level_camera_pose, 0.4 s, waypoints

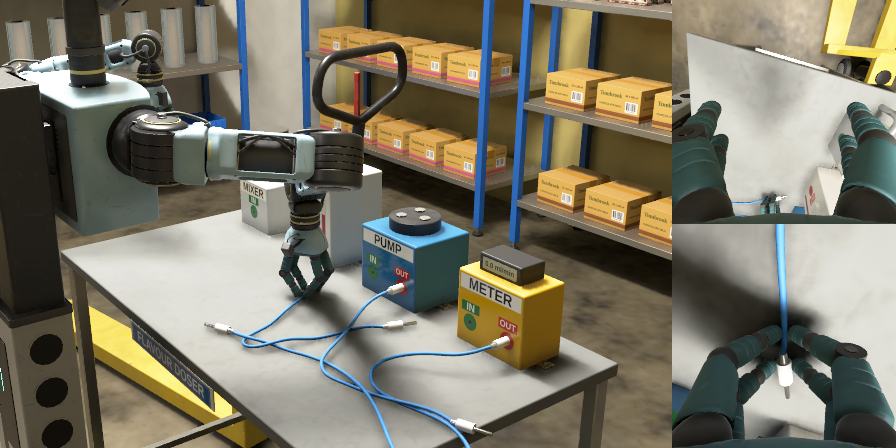R -65 753 1678, 0 100 0, -92 0 40, 5, tips 19 -9 131, 19 12 131, -19 15 131, -19 -15 131. L -424 540 2034, 0 100 0, 64 0 77, 112, tips 19 66 131, 19 -66 131, -19 -66 131, -19 66 131. Base. Camera 1568, 0 34 94, 100 1 0
R484688669500600500408500540005t500500500i500500500m500500500r500500500 L394635758500600500564500577112t500500500i500500500m500500500r500500500 B500500500

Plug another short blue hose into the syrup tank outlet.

R484689669500600500408500540000t500506500i500494500m500501500r500499499
